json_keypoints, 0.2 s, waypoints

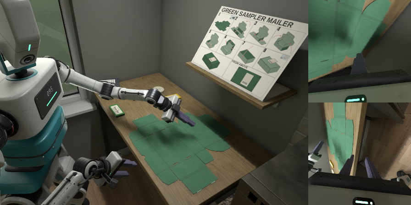R 439 -100 40, 49 52 -69, -62 -35 -70, 45. L 748 136 92, 79 -7 -61, 41 80 43, 0. Base. Camera 506 -677 775, 4 83 -56, 100 -4 2
{"right": {"points": [379.8, -162.9, 123.4, 459.1, -88.8, 62.8, 419.0, -111.5, 17.2]}, "left": {"points": [653.6, 144.4, 164.8, 752.5, 144.0, 96.2, 744.4, 127.9, 87.5]}, "base": [0.0, 0.0, 0.000]}

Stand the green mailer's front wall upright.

{"right": {"points": [380.1, -162.8, 123.6, 459.1, -88.7, 62.7, 418.8, -111.3, 17.3]}, "left": {"points": [671.9, 169.3, 185.1, 753.2, 163.6, 96.5, 745.3, 145.6, 92.7]}}
